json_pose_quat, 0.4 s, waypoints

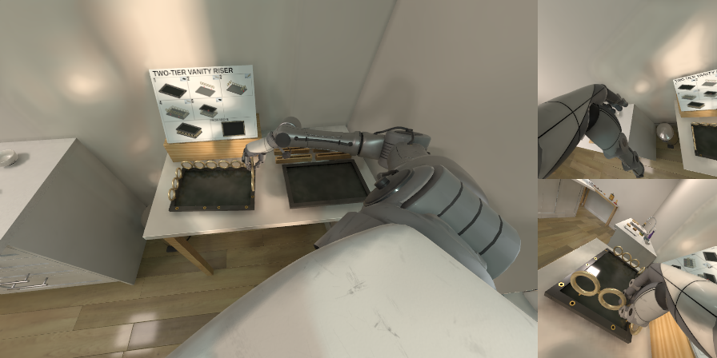R 583 -323 1001, 10 13 -99, 60 79 17, 1, tips 17 42 134, 25 59 135, 6 59 135, -11 54 131. L 667 132 1705, 0 0 -100, -100 0 0, 104, tips 9 10 133, 25 -112 135, 7 -113 135, -11 -113 131. Base. Head -38 52. Camera 116 -47 1622, 48 -37 -79, -61 -79 0
{"right": {"position": [0.583, -0.323, 1.001], "rotation": [0.029, 0.318, 0.944, 0.078], "gripper": 0.001, "thumb": [0.017, 0.042, 0.134], "index": [0.025, 0.059, 0.135], "middle": [0.006, 0.059, 0.135], "ring": [-0.011, 0.054, 0.131]}, "left": {"position": [0.667, 0.132, 1.705], "rotation": [0.000, 0.708, -0.707, -0.002], "gripper": 0.104, "thumb": [0.009, 0.010, 0.133], "index": [0.025, -0.112, 0.135], "middle": [0.007, -0.113, 0.135], "ring": [-0.011, -0.113, 0.131]}, "base": [0.000, 0.000, 0.000], "head": [-0.657, 0.915]}

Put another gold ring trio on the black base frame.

{"right": {"position": [0.583, -0.319, 0.958], "rotation": [0.028, 0.312, 0.947, 0.077], "gripper": 0.000, "thumb": [0.016, 0.058, 0.128], "index": [0.023, 0.048, 0.131], "middle": [0.007, 0.054, 0.133]}, "left": {"position": [0.667, 0.131, 1.705], "rotation": [0.000, 0.707, -0.707, -0.001]}}
